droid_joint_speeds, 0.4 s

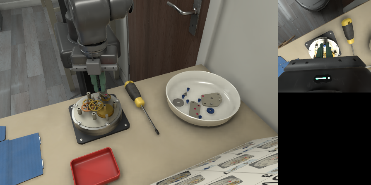R joints -4 34 96 0 50 -157, 507 -37 72, 0 0 -100, 32 95 0, 8. Torso joints 460. Camera 975 -101 485, -68 27 -69, 36 93 1

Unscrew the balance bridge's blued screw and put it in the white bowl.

[0.00, 0.00, 0.00, -0.01, 0.01, -0.33, 0.79, 0.000]
